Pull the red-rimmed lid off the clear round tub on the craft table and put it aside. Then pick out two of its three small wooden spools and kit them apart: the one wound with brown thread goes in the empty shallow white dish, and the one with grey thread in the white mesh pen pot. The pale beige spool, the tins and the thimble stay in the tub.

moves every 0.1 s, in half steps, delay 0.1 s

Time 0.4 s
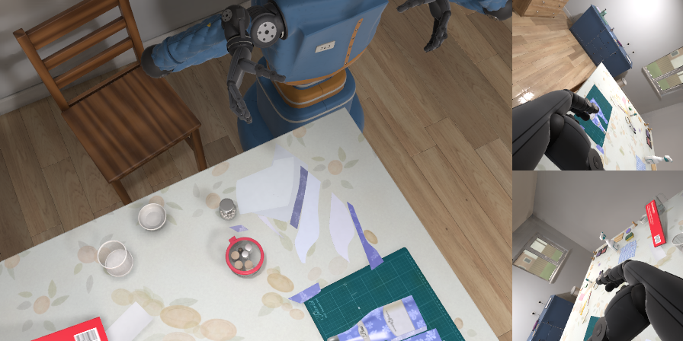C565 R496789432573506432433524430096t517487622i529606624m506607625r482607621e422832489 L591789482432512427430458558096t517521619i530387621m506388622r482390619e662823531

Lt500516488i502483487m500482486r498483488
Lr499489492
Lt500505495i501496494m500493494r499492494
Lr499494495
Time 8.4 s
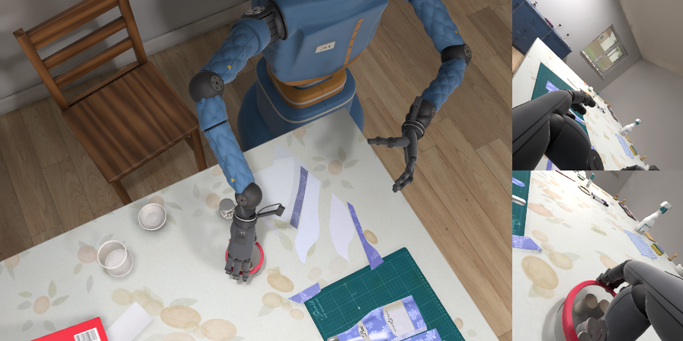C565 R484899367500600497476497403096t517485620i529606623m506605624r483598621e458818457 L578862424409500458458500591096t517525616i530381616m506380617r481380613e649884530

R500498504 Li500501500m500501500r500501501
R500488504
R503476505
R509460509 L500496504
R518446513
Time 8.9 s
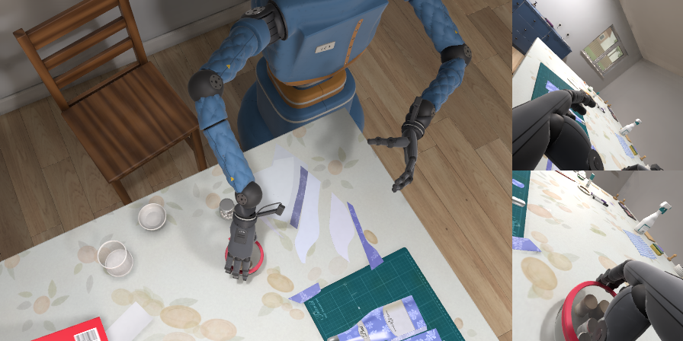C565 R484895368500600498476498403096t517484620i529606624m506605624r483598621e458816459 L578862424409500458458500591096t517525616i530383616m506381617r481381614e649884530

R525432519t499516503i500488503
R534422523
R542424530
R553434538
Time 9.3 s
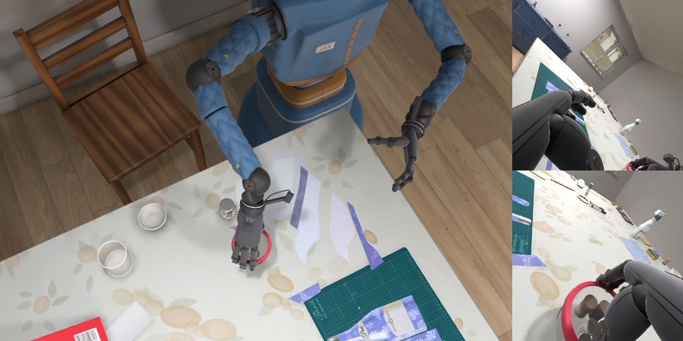C565 R491880373500600498476498403096t517484620i529606623m506605624r483598621e457808462 L578862424409500458458500591096t517525616i530383616m506381617r481381614e649884531

R565450545500504500500
R575464552500508500500
R581478553502508499500e538480494
R582486555502506499500e531498486
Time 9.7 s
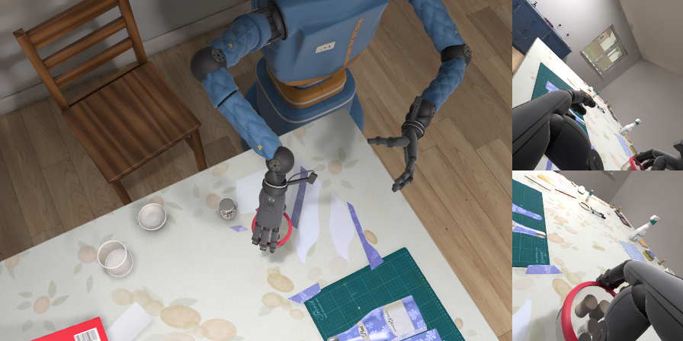C565 R507872383500600498471498404096t517485621i529606623m506605624r483599621e462801464 L578862424409500458458500591096t517525616i530383616m506381617r481381614e649884530

R582490557501506502500t498516503i500488504e528512479
R582488557500508500500e530518476 L496498502
R582490555500508500500e540512477 L482510496
R582490555500506500500i500488503e546516475 L466522486e457524486
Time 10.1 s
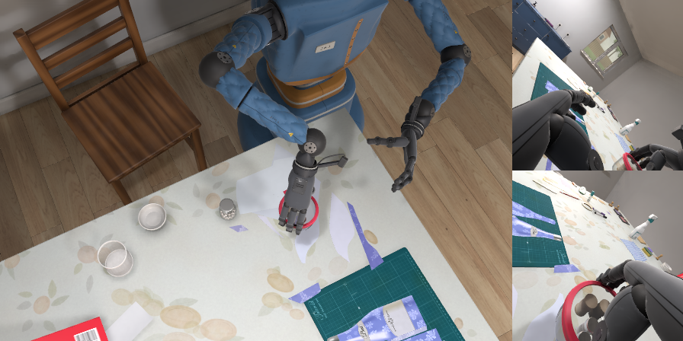C565 R526871395499600498466498406096t517485621i529606623m506606624r483599621e469803460 L576863423409500458458500591096t517525616i530383616m506381617r481381614e647885530

R580490552502506499500i500488503m500490501e545524473 L446534478
R571492547502506499500i500488504e545528473 L432546472
R555492537500504500500t497514502i500488504m500489501e540516482 L424546469
R536492527500502500500i500487504m500488501 L422540470
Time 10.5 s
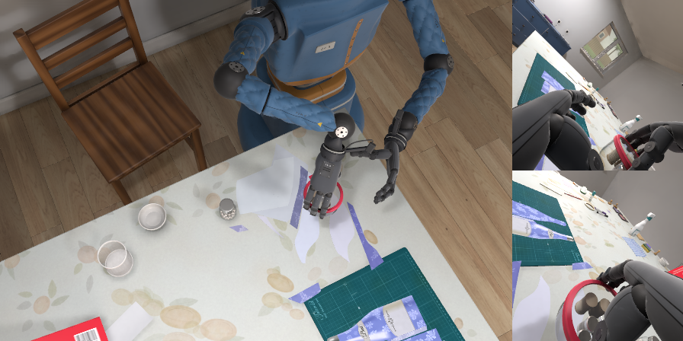C565 R541869405499600498462498408096t517486621i529608623m506607624r483600620e477807456 L562873416409500458458500591096t517525616i530383616m506381617r481381614e631891525

R516494514i500486504 L430526473
Ri500486504 L441512476
R501496502i500486504 L454502480
Ri500487504 L466498486
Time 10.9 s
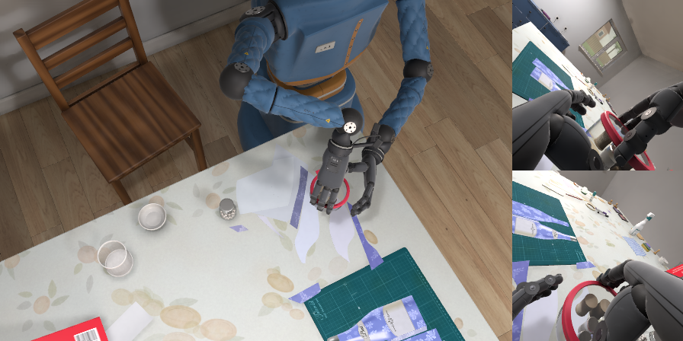C565 R543869406499600498461498408096t517486621i529608623m506607624r483600621e479806455 L548877410409500458458500591096t517525616i530383616m506381617r481381614e617890520

Ri500487504 L476496492
Ri500487504 L481496494
Ri500487504 L490496498
Ri500487504
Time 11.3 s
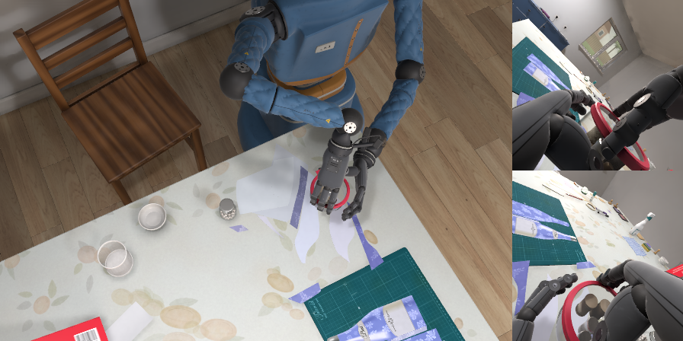C565 R543869406499600498461498408096t517486621i529608623m506607624r483600621e479806455 L544877408409500458458500591096t517525616i530383616m506381617r481381614e612889518

Rt497513502i500487504
Ri500487504 Lt500497501i500500501m500502502r500503502
Ri500487504 Lt500491504i499506504m500508505r501509505
Ri500488504 Lt500488506i499510507m500512507r501512506
Rt498513502i500488504 L499496503t500490505i499511507m500512505r501512505
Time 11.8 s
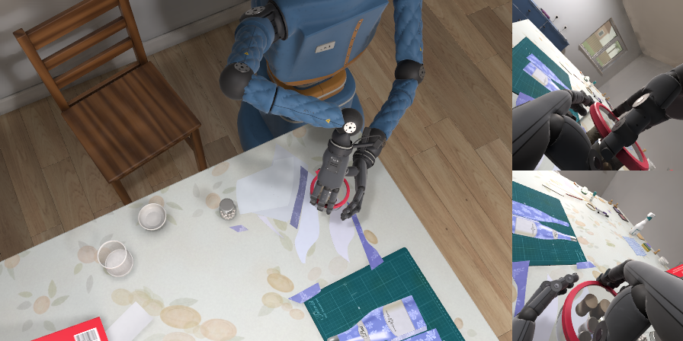C565 R543869406499600498461498408096t516486621i529607623m506607624r483600621e479806455 L544877408409500458458500591096t517520618i530386618m506386621r481387618e612889518

Ri500488504 Lt500496502i499512505m500512503r501510502
Ri500488504 Lt500496502i499513503m500511501r501510501
Ri500488504r501492502 Lt500492502i500501500m500512500r501512500
Ri500488504 Lt500499500i500499500m500506500r500505500
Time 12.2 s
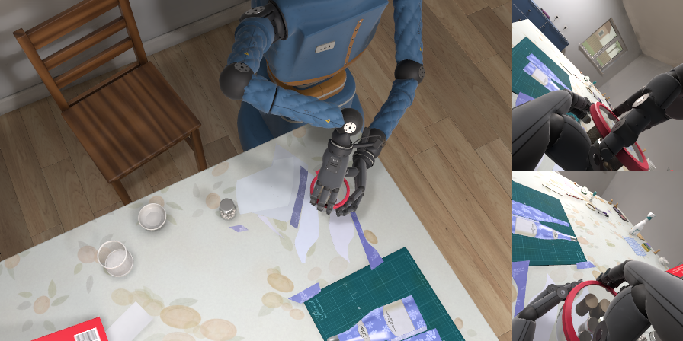C565 R543869406499600498461498408096t516486621i529607623m506607624r483600621e479806455 L544877408409500458458500591096t517513622i529399624m506401625r483402621e612889518

Ri500488504 Lt500493502i500506502m500499500
Ri500488504r501493501 Lt500486503i499513503m500502500
Rt499513502i500488504r501494501 Lt500480504i499515503m500504500
Ri500488504 Lm500506500
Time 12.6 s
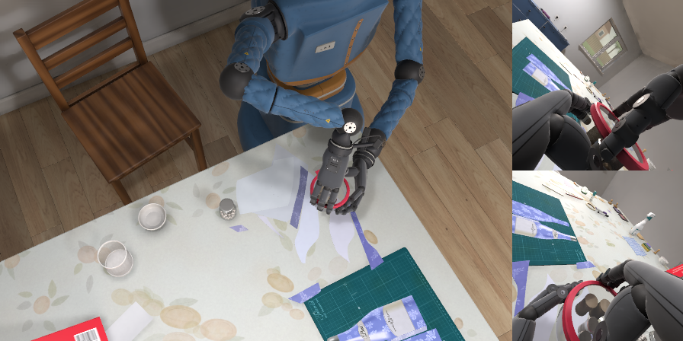C565 R543869406499600498461498408096t516486621i529607623m506607624r483600621e479806455 L544877408409500458458500591094t517510622i529399625m506401625r483405621e612889518

Ri500488504 Lt501478504i499517501m500510500r500504500
Ri500488504
Ri500488504
Ri500488504r501493501
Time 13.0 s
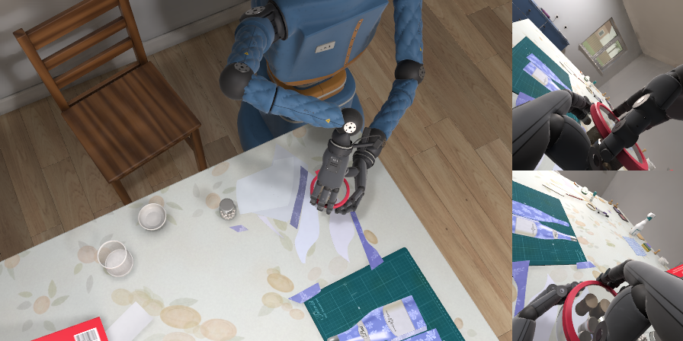C565 R543869406499600498462498408096t516486621i529607623m506607624r483601621e479806455 L544877408409500458458500591093t516510623i528400624m506401624r483409621e612889518

R501490502t499512502i500488504
R501486502i500488504
R502482504i500488504
R504480503i500488504
R503478501i500489504
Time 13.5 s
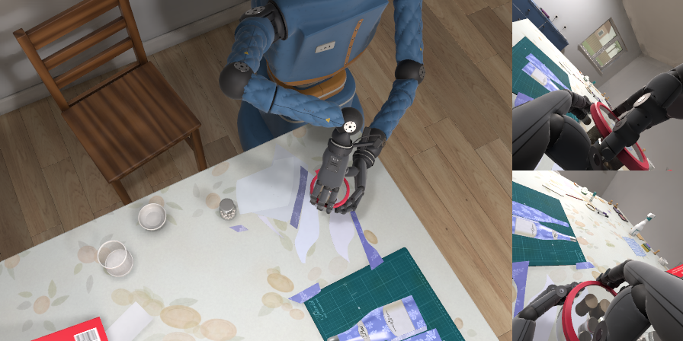C565 R543867406499600498462498408096t516486621i529607623m506607624r483600621e479805456 L544877408409500458458500591093t517510623i528400624m506402624r483409621e612889518

R502486504i500488504 L502496504
R500492504i500488504
Ri500488504m499488502
Ri500488504m499488502
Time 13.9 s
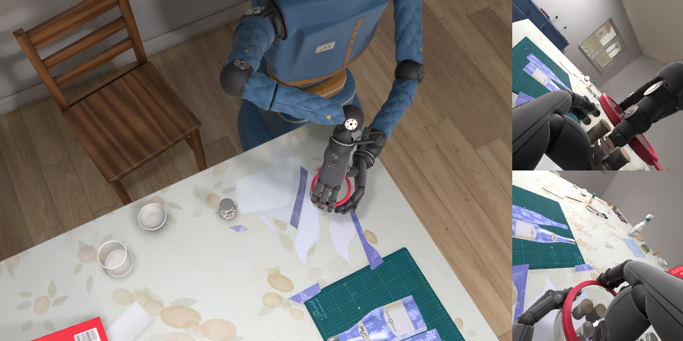C565 R543865406499600498461498408096t517486621i529607623m506607624r483600621e479805456 L544877408409500458458500591093t516510623i528400624m506402624r483409621e612889518

Ri500488504 Lt503478504i499515502
Ri500489504m499488501
Ri500489504m499488501
R502498504i500488504m499488501
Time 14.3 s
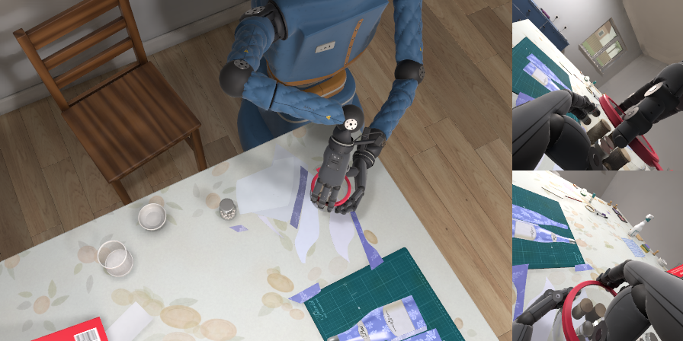C565 R543865406499600498461498408096t517486621i529607623m506607624r483600621e479805456 L544877408409500458458500591093t516510623i528400624m506402624r483409621e612889518

R502500504i500489504m499488501
Ri500489504m499488501
Ri500489504m499488501
Ri500488504m499488501
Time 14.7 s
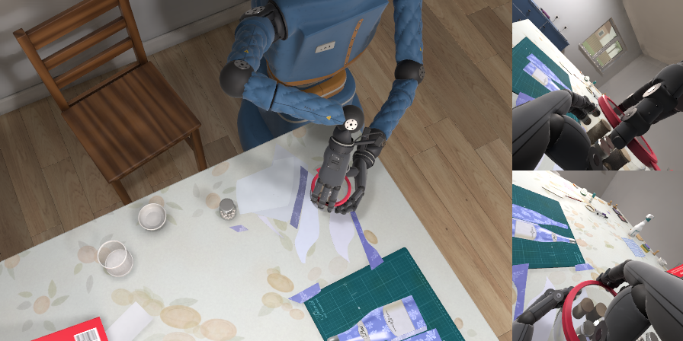C565 R543866406499600498461498408096t517486621i529607623m506607624r483600621e479805456 L544877408409500458458500591093t517510623i528400624m506402624r483409621e612889518

Ri500489504m499488501
R498484501t498508501i500491503m499489501r501495501
R496466500t498505500i500492503m499490501r501496501
R474462493t498503500i500492503m499491501
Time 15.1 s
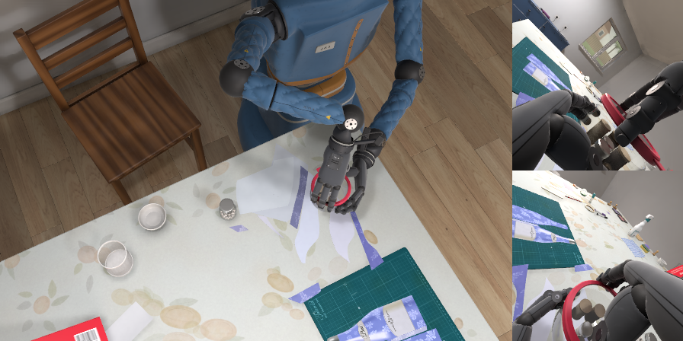C565 R543862406499600498462498408096t516485621i529607623m506606625r483600621e479804457 L544877408409500458458500591093t517510623i528400624m506402624r483409621e612889518

R439474481t498503500i500493502m499492501r501496501
R412488473t499503500i500495501m499494500
R403494468i500496501m499495500r500498500e428530509
R403500468t500503500i500497501m499496500r500499500 Lt503479504
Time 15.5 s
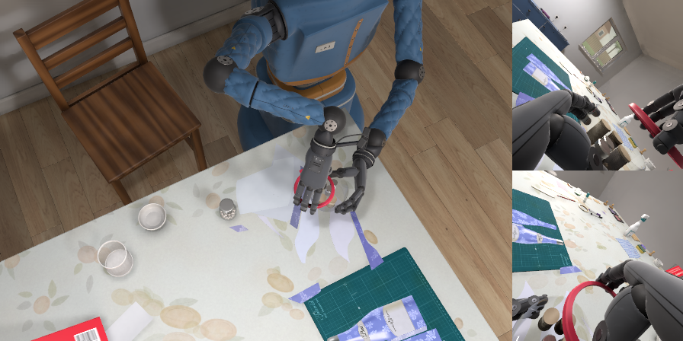C565 R526859400499600498462498408096t516483619i529604624m506605625r483598622e465806460 L544877408409500458458500591093t517510623i528400624m506402624r483409621e612889518

R403504468t500503501i500498501m499496501
R405508467i500497501m499496501r500498500
R406516469i500497501m499496500
R406522469500498500500i500497501m499496500
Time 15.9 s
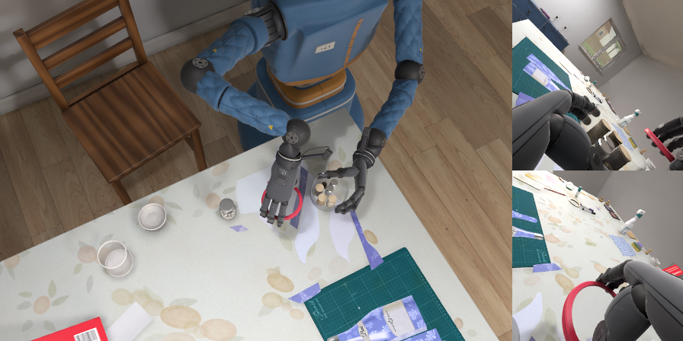C565 R504862392499600498462498408096t516483619i529604624m506605625r483598621e450813464 L544877408409500458458500591093t518511623i528400624m506402624r483409621e612889518

R407530471500496500500
R410534472498496501500t500503501i500497501m499497500
R411534471498496501500i500497501m499497500
R410534469500494500500i500497501m499496500 Lt501479504
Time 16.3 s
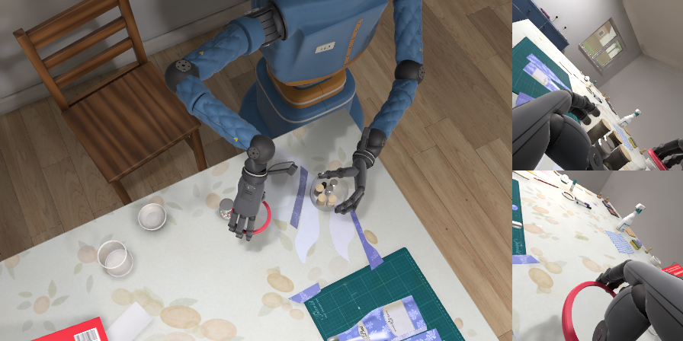C565 R483870385499600499465498406096t516482619i529605624m506605624r483598621e440822469 L544877408409500458458500591093t518511623i528400624m506402624r483409621e612889518

R410536469i500497501m499496501
R410536472498496501500
R410534472498496501500
R412540473498496501500
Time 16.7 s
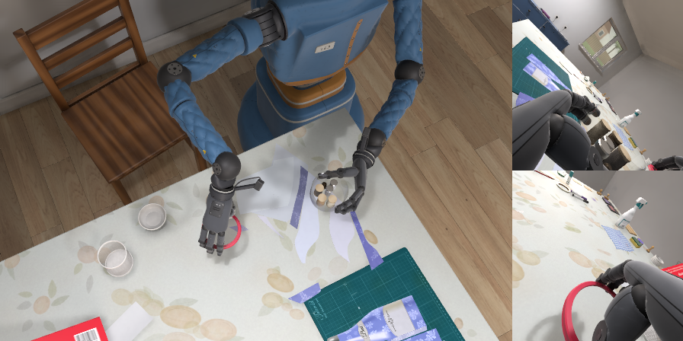C565 R463879377500600499468499405096t516482619i529605624m506604625r483598621e434828472 L544877408409500458458500591093t517511623i528400624m506402624r483409621e612889518

R417546473498496501500e496526496
R431560479500496500500t500504501i500497501m499497500
R453578488
R477578494
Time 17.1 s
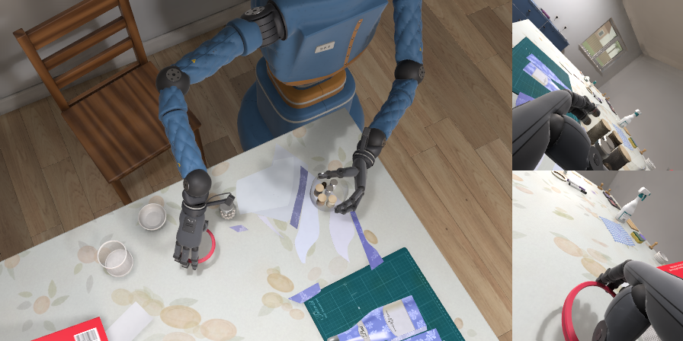C565 R447894372500600499471499404096t517483619i529605624m506605625r483598621e434834471 L544877408409500458458500591093t517511623i528400624m506402624r483409621e612889518

R493566499
R501548502
R502532504
R502522504
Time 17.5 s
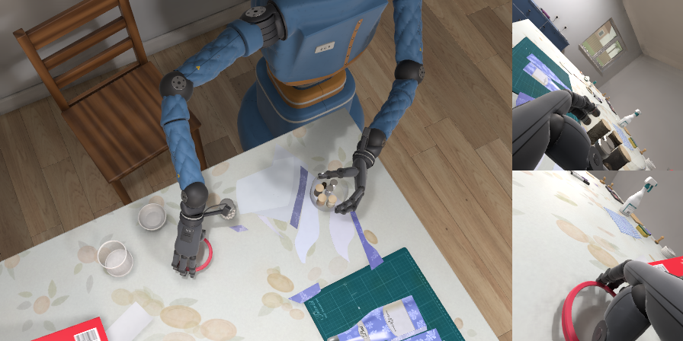C565 R446906371500600499471499404096t517483619i529605624m506605625r483598621e436836469 L544877408409500458458500591093t517511623i528400624m506402624r483409621e612889518

R502518504498500501500
R502512504t500502501i500498501m499498500r500499500e513496487 Lt501480504i499516502m499509501
R502504504t501500500i500499500m500500501r500500501
Rt500499499i500501499m500501500r500501500
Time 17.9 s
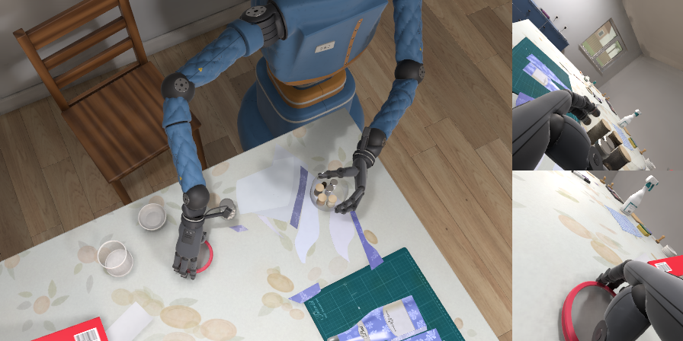C565 R446909371499600498471497404096t517482619i529605624m506605624r483598621e437835468 L544877408409500458458500591093t517511622i528401624m506402625r483409621e612889518

Rt500499499i500502499m500502500r500502500
Rt500499499i501505497m500503499r500503500
Rt500498499i501508496m500504499r500503500
Rt500495499i501511494m500511495r499509498
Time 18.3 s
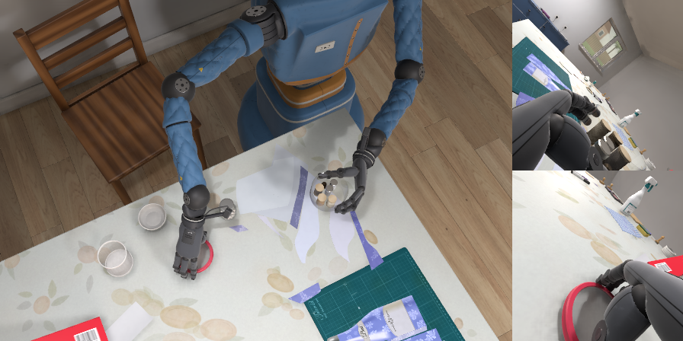C565 R447910371499600497471497404096t517479617i529606623m506607623r483602622e437835468 L544877408409500458458500591093t516511622i528401624m506402625r483409621e612889518

Rt500496499i501512493m500512494r499513495
Rt500499500i501509495m500511495r499512495
Rt500503500m500503499
Rm500498501
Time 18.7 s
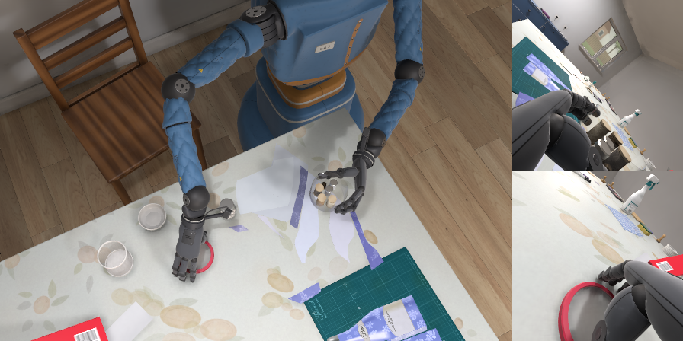C565 R446910371499600498471498404096t517477617i530614620m506620618r481615617e437835468 L544877408409500458458500591093t516511622i528401624m506402625r483409621e612889518

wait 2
Rt500499500
R500494504
R500492504
Lt503480504i499515502m499508500
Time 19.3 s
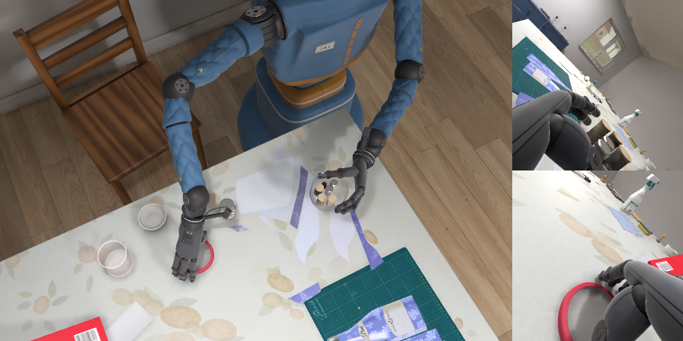C565 R446910371499600498471498404096t517478617i530614620m506617619r481616616e437835468 L544877408409500458458500591093t516511622i528401624m506402625r483409621e612889518

hold
hold
R502474504
R503446505
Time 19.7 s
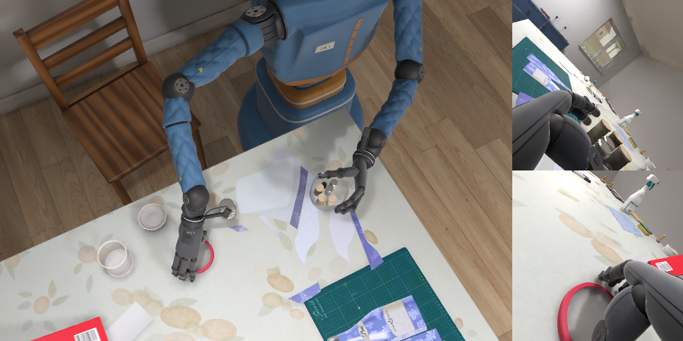C565 R446908371499600498471498404096t517478617i530614620m506617619r481616616e437835469 L544877408409500458458500591093t518511622i528401624m506402625r483409621e612889518

R505420506
R513408509
R532408515500502500500 Lt501481504i499515502m499508500
R551416521
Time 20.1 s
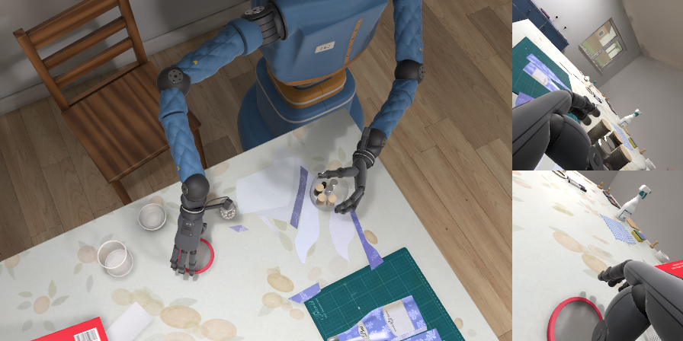C565 R450890372499600498470498404096t517478617i530614620m506617619r481616616e434831472 L544877408409500458458500591093t518511622i528401624m506402625r483409621e612889518

R568430528500504500500
R582444533500504500500
R586454533500504500500
R589458534500504500500
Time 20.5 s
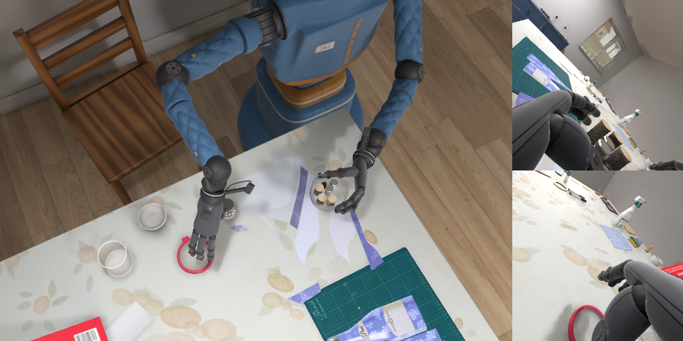C565 R467877378499600497467497405096t517478617i530614620m506617619r481616616e435826472 L544877408409500458458500591093t517512622i528401624m506403625r483409621e612889518

R590460535500504500500e529470481
R587458535502504499500e534468478
R587458535502504499500e538464478
R590458535500504500500e545460477
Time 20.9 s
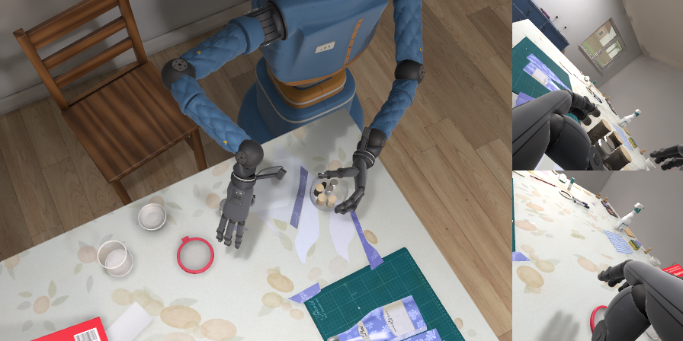C565 R486868386499600498464497407096t517478617i530614620m506616619r481616616e441819469 L544877408409500458458500591093t517512622i528401624m506403625r483409621e612889518

R590460535
R590464535500504500500
R590468535
R592476536
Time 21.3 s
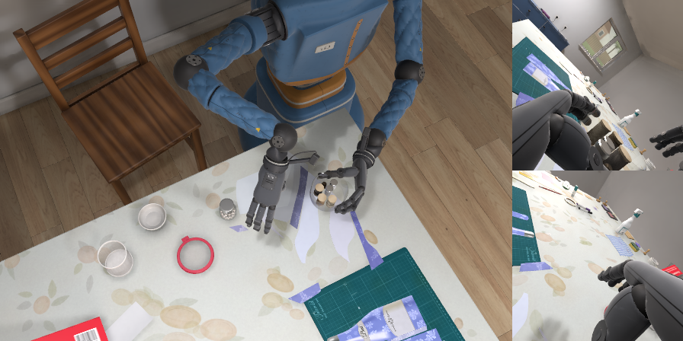C565 R506861393499600497462497408096t517478617i530614620m506616619r481616616e452809465 L544877408409500458458500591093t517512622i528401624m506403625r483409621e612889518

R593484538
R594490540e568474479
R594494540e574480478 Lt500481504i500515502m499507500
R593500538e579486478
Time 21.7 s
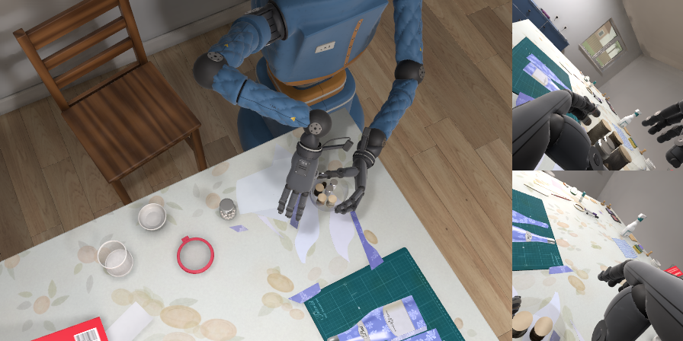C565 R527859401499600497461497408096t517478617i530614620m506616619r481616616e467803461 L544877408409500458458500591093t517511622i528401624m506403625r483409621e612889518

R585512535e570498478
R569524530e554518475 Li500515502m499508500
R539532519e536526478
R512534505
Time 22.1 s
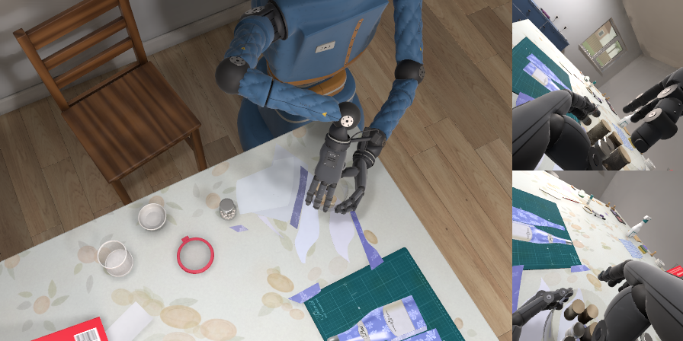C565 R542865407499600497462497408096t517478617i530614620m506616619r481616616e478805457 L544877408409500458458500591093t516511622i528401624m506402625r483409621e612889518

R501528502 Lt502481504i500515502m499508500
R500520504500502500500 Li500515502m499508500
R500510504 Lt503481504i500515502m499508500
R499500503500500500500 Li500515502m499508500
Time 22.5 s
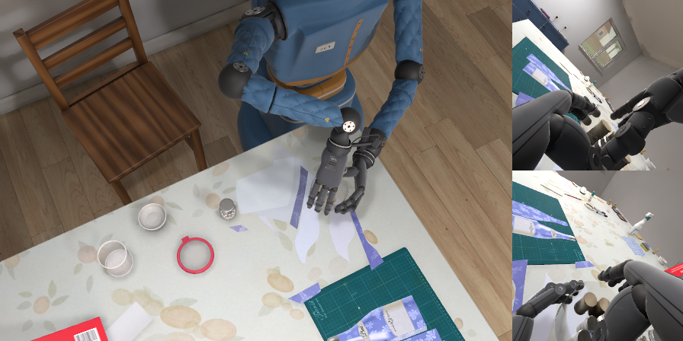C565 R542870407499600497461497408096t517478617i530614620m506616619r481616616e479806456 L544877408409500458458500591093t516512622i528401624m506403625r483409621e612889518

Li500515502m499508500
Rt500503502i499493503m500497502r500496502 Li500515502m499507500
Rt500508505i498484505m500492505r501491505 Li500515502m499507500
Rt500512506i498483504m500488505r501488504 Li500515502m499507501
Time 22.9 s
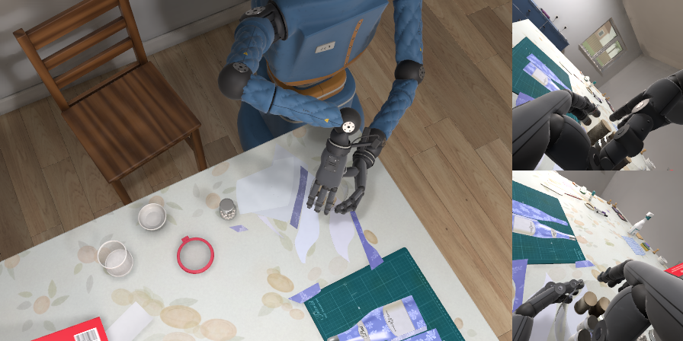C565 R542870407499600497461497408096t517481619i529606624m506613621r482612619e478806456 L544877408409500458458500591093t517512622i528402624m506403625r483409621e612889518

R502498504t500513504i500499500m500488503r501488502 Li500514502m499507501
Rt500502501i500504499m500489501r501490501 Li500514501m498506500
Rm500488500r501488500 Lt503480505i500514502m498507500
Rt500502501i499492502m500499501r500496500 Li500514502m498507500
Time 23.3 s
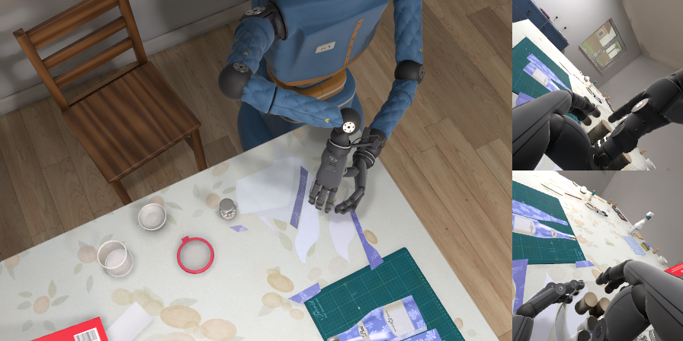C565 R542870407499600498461498408096t517485621i529606623m506602624r483596621e478806456 L544877408409500458458500591094t516512622i528402624m506403625r483409621e612890518

Rt500513504i499488503m500499501 Lt503480505i500514502m498507500
Rt500520505i499487503m500497501r500502500 Li500515502m498507500
Rt500521504m500494500r500499500 Li500515502m498507500
Rt501521504i499487502m500493500r500497500 Li500515502m498508500
Rt501519504i499486502m500492500 Li500515502m498508500
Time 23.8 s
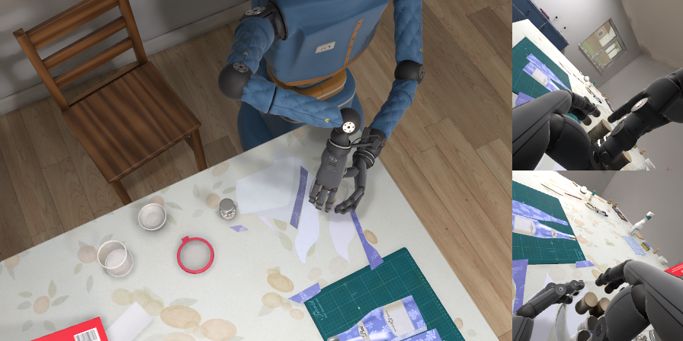C565 R542870407499600498461498408096t517489622i529602624m506602624r483595621e478806456 L544877408409500458458501591094t516512622i528401624m506402625r483409621e612890518

Rr500496501 Li500515502m498508500
Rr500498501 Li500515502m498508500
Lt504481505i500515502m498508500
Lt503486504i500511502m499506500
Lt501495502i500504501m499502500
Lt500499500i500499500m500499500r500499500
Lt500501500i500499500m500499500r500498500
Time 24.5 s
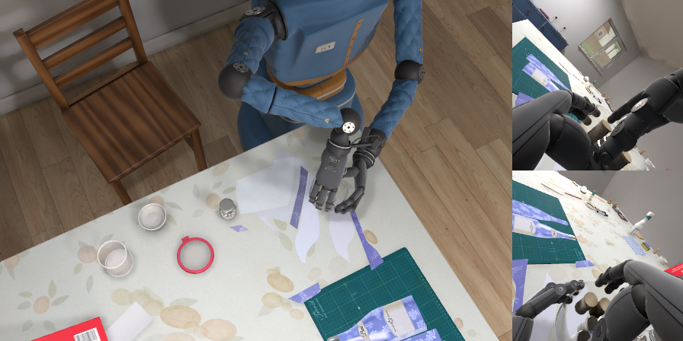C565 R542870407499600498461498408096t517488622i529600624m506602624r483595621e478806456 L544877408409500458458501591096t515513622i528400624m506402625r483409621e612890518

Lt501501499i500498500m500498500r500497500
Lt501502499i500497500m500497500r500497500
Lt501505498i501494499m500492500r499493500
Lt501511494i501489495m500487496r498483498
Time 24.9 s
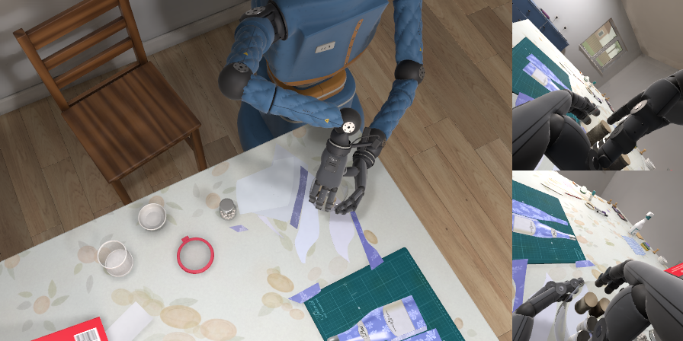C565 R542870407499600498461498408096t517487622i529600624m506602624r483594621e478806456 L544877408409500458458500591096t516515621i529396624m506399625r483405621e612889518

Rt502520504i500490502 Lt502512493i501490494m500487494r498483496
Lt502509494i501492495r499486495
Lt501508495i501494496
Lt501509495i500496497
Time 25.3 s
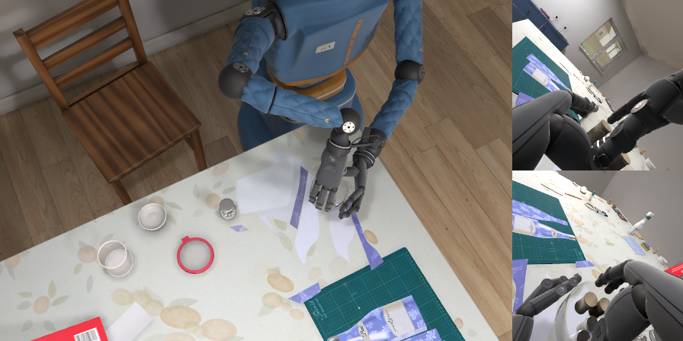C565 R542870407499600498461498408096t517488622i529601624m506602624r483594621e478806456 L544877408409500458458500591096t518522617i530389621m506385620r481386617e612889518

Lt500509495i500496497
Lt500509495i500496497
L504496504t499509495i500496497
L522496513i500496497
R499496503 L543496523i500496497
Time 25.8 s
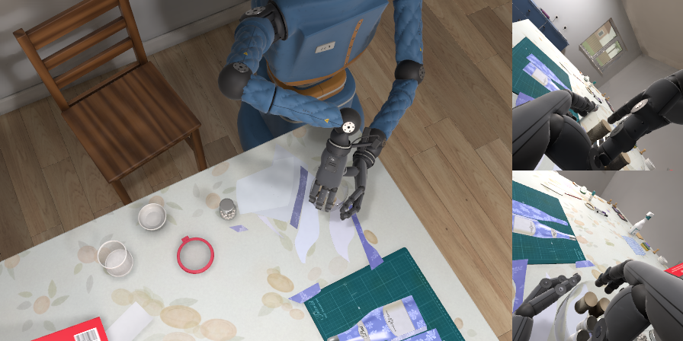C565 R542870407499600498461498408096t518488622i529601624m506602624r483594621e478806456 L545877408409500458458500591096t517531612i530389621m506384619r481384616e614890519

R485496496 L566496534t500497502i500496497
R469496487t499519504i500489502m500493501 L581488540t500493504i500496497
R455498478500498500500 L584472543t500494503i500497497e579502532
R446500469500496500500 L581454540t499497500i500497497
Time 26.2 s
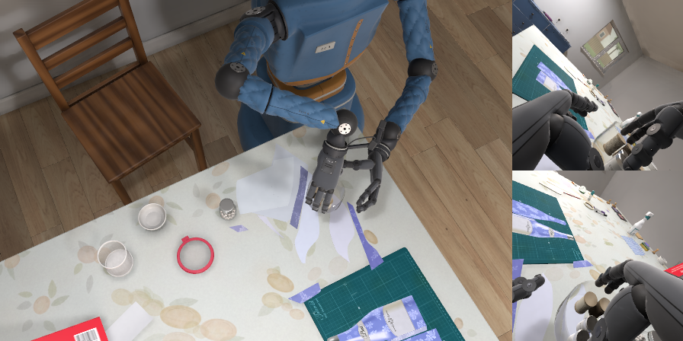C565 R537870405499600498461497408096t517488622i529601624m506602624r483594621e473807456 L560876415409500458458500591096t517525616i530389621m506384619r481384616e630893526

R435502459500494500500 L575446538t500498500i500497497
R424504451500492500500 L572444536i500496497
R420504448498492501500e448530508 L557454529i500496497
R420504448498492501500e454532507 L538468521i500496497
